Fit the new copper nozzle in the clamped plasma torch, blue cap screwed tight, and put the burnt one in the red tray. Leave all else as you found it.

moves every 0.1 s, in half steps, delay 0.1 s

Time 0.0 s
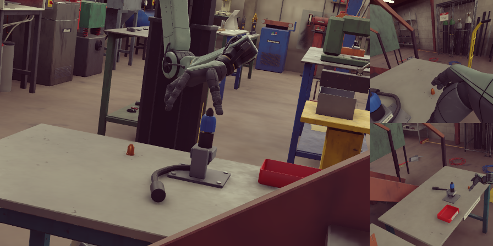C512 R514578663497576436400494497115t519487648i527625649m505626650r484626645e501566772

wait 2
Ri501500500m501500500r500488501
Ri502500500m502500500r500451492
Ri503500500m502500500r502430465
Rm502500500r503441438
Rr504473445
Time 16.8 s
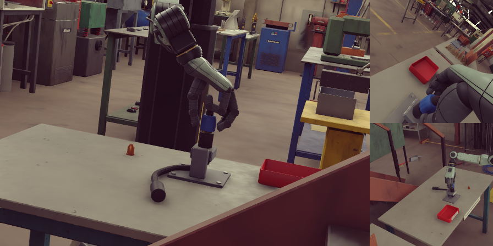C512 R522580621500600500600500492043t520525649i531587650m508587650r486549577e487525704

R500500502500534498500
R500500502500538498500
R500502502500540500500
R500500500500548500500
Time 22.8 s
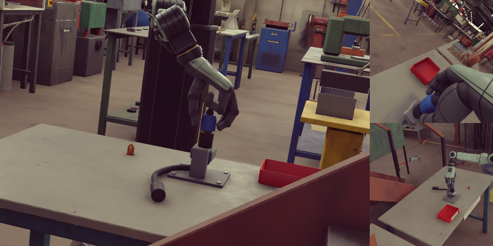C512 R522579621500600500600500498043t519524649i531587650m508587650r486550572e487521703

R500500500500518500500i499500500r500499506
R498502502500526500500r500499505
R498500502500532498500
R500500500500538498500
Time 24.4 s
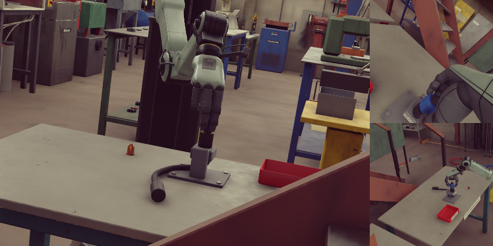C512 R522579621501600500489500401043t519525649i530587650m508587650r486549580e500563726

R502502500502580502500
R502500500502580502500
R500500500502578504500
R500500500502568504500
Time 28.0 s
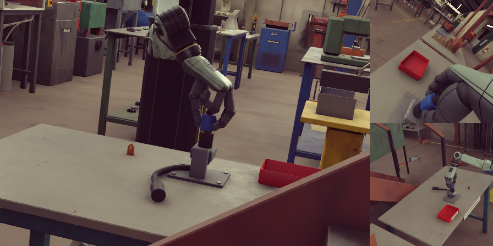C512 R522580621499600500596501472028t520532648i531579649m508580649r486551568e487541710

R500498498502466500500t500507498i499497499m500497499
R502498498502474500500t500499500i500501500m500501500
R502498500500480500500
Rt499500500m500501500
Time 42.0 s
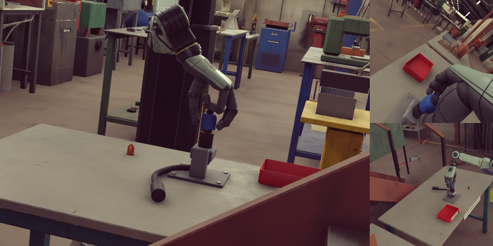C512 R522579621500600500597500476043t519525649i531587650m508587650r486548579e486535707

R500500500500546500500
R500502500500556500500
R502502500500564500500
R502500502500570500500
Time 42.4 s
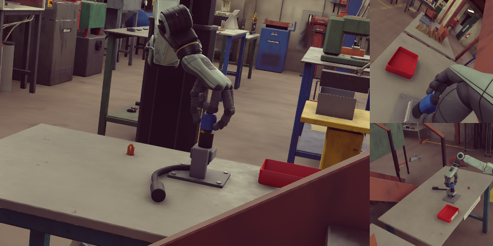C512 R522579621500600500580500440043t519525649i531587650m508587650r486548579e488550714

R500500500500576500500
R500500500500578500500
R502500500500578502500
R502500500500580502500
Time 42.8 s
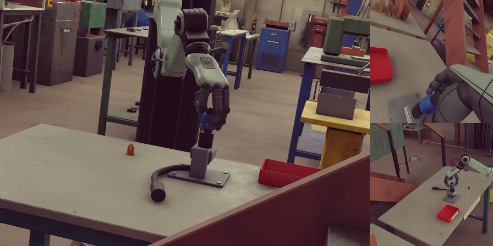C512 R522579621501600500535500406043t519525649i531587650m508588650r486548579e493560722

R502500500500580502500
R502500500500580502500
R500500500500580502500
R500500500500580502500
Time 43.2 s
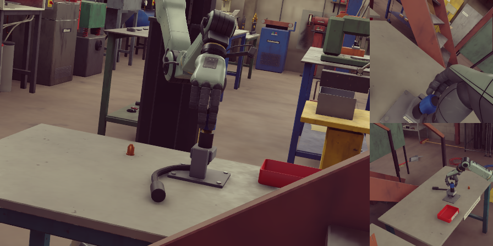C512 R522579621501600500474500403043t519525649i531587650m508588650r486548579e502561725

R502500500502580502500
R502500500502578502500
R500500500502568504500
R500500500502558502500
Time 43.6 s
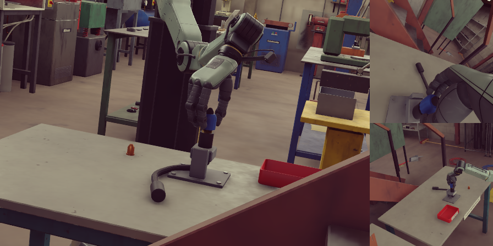C512 R522579621501600500424500435043t519525649i531587650m508588650r486548579e512552721

R500498500500552502500t500501500i499498500m500498500
R500498500500544502500t500505500i499495500m500494500
R502500500500538500500t500508500i500492500m500491500
R500500500500534500500t500510500i500495500m500495500
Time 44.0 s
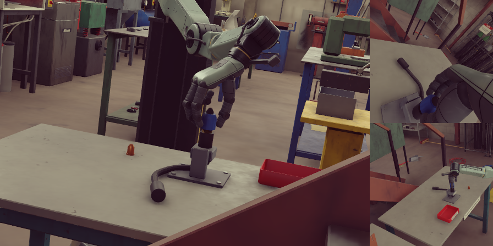C512 R522579621500600500406500467037t519528649i530583650m508584650r486548579e517537715

R500498500502526500500t500499500i500495500m500494500
R500498502502516500500t502507498i499496499m500495498
R498500502500500500500t503522494i499489497m499488495r500501497
R500500500500484500500t504537487i498483494m499483492r500500496
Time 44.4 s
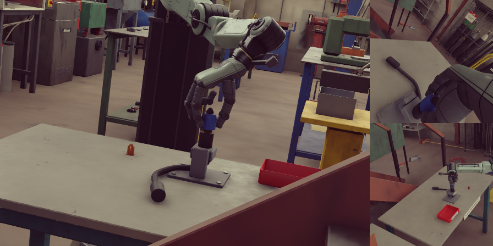C512 R522579621500600500402500483030t519530649i531579650m508580650r486548579e519521710

R500498500500472500500t504539485i498482494m499482492
R500498500500466500500t504539485i497481494m499481492r500500497
R500498500500464500500r500500497
R498498500500462500500r500500497
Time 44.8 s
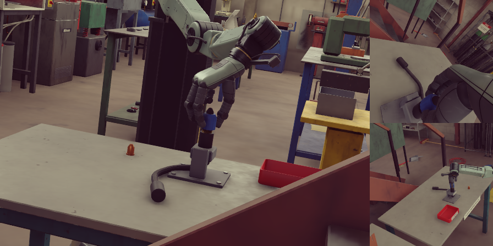C512 R522579621500600500408500462027t520532648i531579650m507579650r486548575e517535714

R498498500498452500500t503536487i497482494m500482493r500501497
R498496500498444498500t502533488i498483494m500484493r500501497
R498496500500438498500t502530490i498485495m500485494r500501497
R498496500500430500500t502528491m500486495r500501497
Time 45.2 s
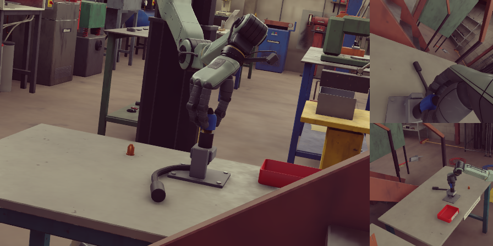C512 R522579621500600500429500430027t520532648i531578650m507579650r486549571e513550720

R500494500500424500500i498487496m500487495
R500494500500422500500t501527491r500501498
R498494500500420498500t501526492r500502499
R498492500500418498500
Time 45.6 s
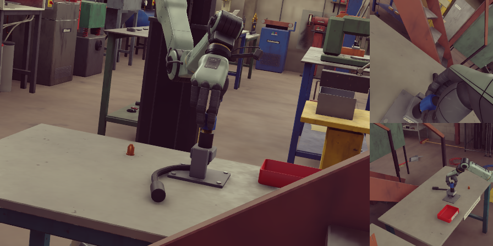C512 R522579621499600501478500402028t520532648i531579650m508579650r486550568e505560725

R500492500500418498500t501527491i498486496
R500492500500420498500
R498492500500420498500
R500492500500420498500t501529490i498485495m500485494
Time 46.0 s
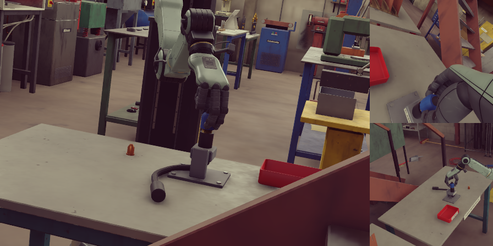C512 R522579621499600500539501408028t520532648i531579650m508579650r486552568e495561723

R500492500502420498500
R500494500502426498500
R498498500502444498500
R500500500502464498500t502530490
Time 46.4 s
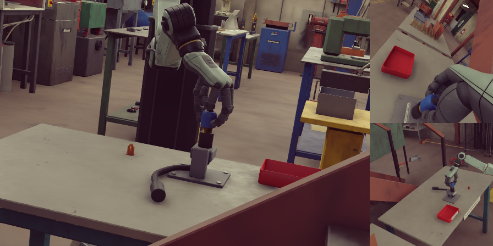C512 R522578621499600499582500443027t519532648i531578649m508579650r486552568e489552716

R500500500502484498500
hold
hold
hold
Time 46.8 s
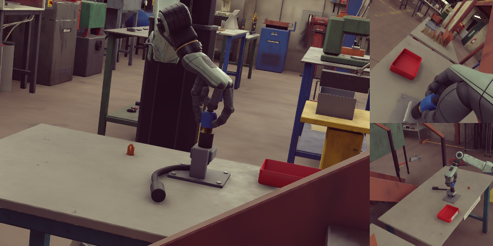C512 R522578621500600500588500453027t518532648i531578649m508579650r486552568e487546713

R500494502500506500500
R500488502500512500500
R500480500500520500500
R500474500500526500500
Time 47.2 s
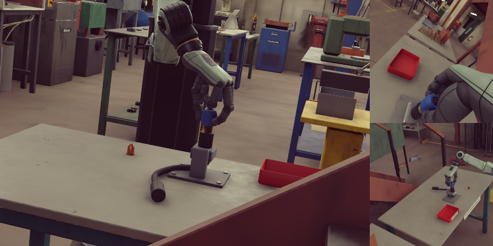C512 R522576621500600500585500447027t518532648i531578649m508579650r486552568e487548713

R500468500500532500500
R500464500500536500500t504530490
R500460500500536500500
R498458500500536500500
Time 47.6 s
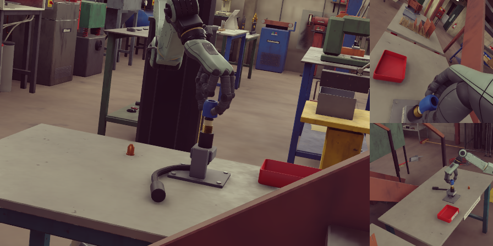C512 R522569621500600500569500428027t517532648i532578649m508579650r486552568e489551715

R492452501500536502500t506529491
R480450497500536502500
R462460495500536500500
R445476492500536500500
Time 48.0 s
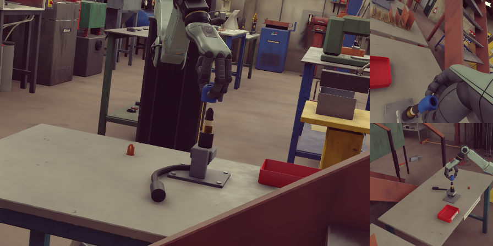C512 R519559621500600500547500411027t519532648i532579649m508578650r486552568e492551715

R437494490500536500500
R435506490500536500500
R437518492500536502500
R439524492500538502500
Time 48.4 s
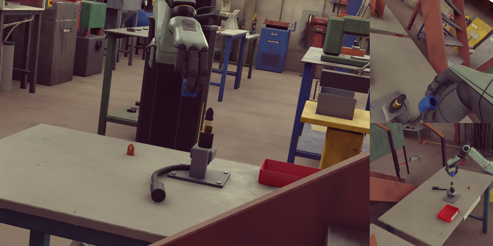C512 R505558619501600500520500402027t519532648i532579649m508578650r486552568e489552716

R441528492500538502500
R443530492500536502500
R445536494500536500500
R447538494500538500500
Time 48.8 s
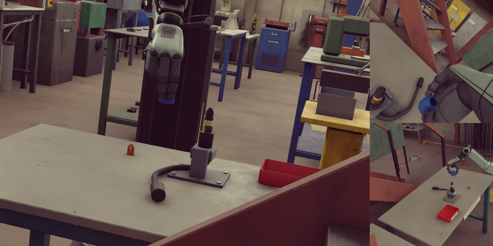C512 R493564617500600500492500400027t519532648i532579649m508578650r486552568e486555718

R447538492500538502500
R449542493500536502500
R451546493500536502500
R453544493500536500500
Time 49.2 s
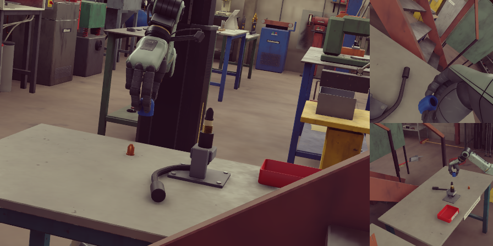C512 R481574615500600500464500407027t519532648i532579649m508578650r486552568e484558720

R456546495500538500500
R458548495498538502500
R460550495498536502500
R462552495500536502500
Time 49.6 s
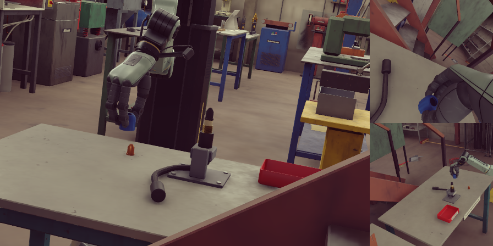C512 R471584614500600500439500421027t519532648i532579650m508578650r486552568e484559720

R464554494500538502500
R466556494500538500500
R472556496500536500500
R476556498500534502500
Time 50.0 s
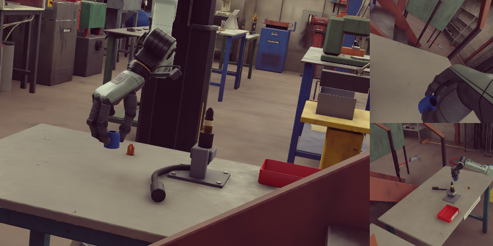C512 R463597613501600500419501442027t519532648i532579650m508578650r486552568e483557719

R484548499498530502500t506529491i496485496m499486495
R492538499498524500500
R498528500
R500522500500504500500
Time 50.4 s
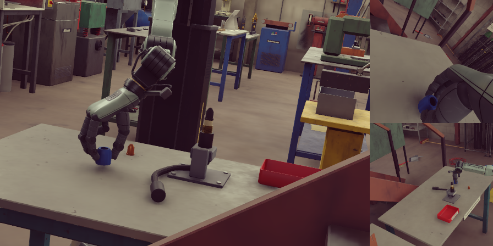C512 R460607612500600500409500459027t522532648i530580650m507578650r486552568e484551715

R500520500t501528491i498483495m500488495
R500514500
hold
R500514500t500527491i498485495m501490495
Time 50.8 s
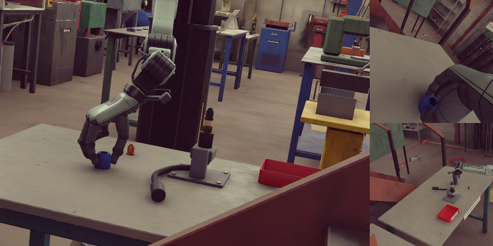C512 R460609612500600499408500460027t522532649i531579650m507577649r486552568e484550714

hold
hold
R500512502502500500500t500523493i498488497m500491497
R500510502t500508498i499496499m500497499
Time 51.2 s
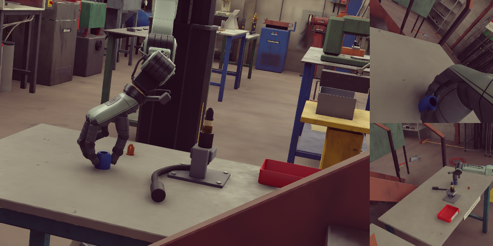C512 R460609612500600499408500460027t521531648i531579649m508577649r486552568e484550714

R500510502502502500500t501500500i500501500m499500500
Rt500499500m500501500
R500508502502502500500i500501500
Rt500499500i500501500m500501500
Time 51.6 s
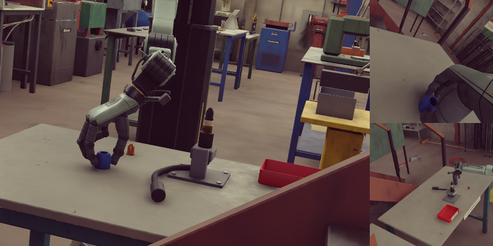C512 R460610612500600500408500462031t521529648i531581650m508579649r486552568e484549714

R502494500500506500500t500498500i500503500m500503500
R502484500500510500500t500494500i499507500m500508500r500498503
R500468500500516500500t499492500i499510500m500511500r500499506
R500454500500524500500t499492500i500509500m500511501r500499506
